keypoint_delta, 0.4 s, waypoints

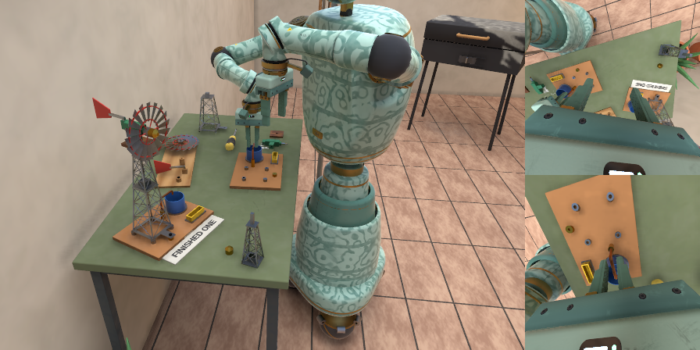R -32 630 1273, 0 100 -7, -100 1 8, 16. L 33 423 1018, 0 100 0, -57 0 -82, 67. Base. Camera 729, 0 51 86, 100 0 0

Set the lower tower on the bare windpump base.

R452452580511500508497502508 L500500500 B500500500
